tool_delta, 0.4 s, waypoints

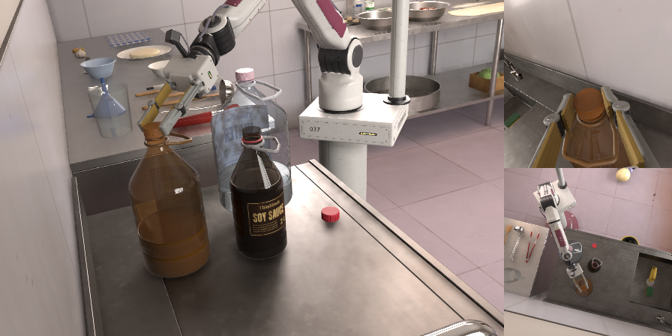R -222 349 954, -44 42 -79, -87 0 49, 42. Camera 674, -4 44 90, 100 8 0

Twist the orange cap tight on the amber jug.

R496499502463500518487
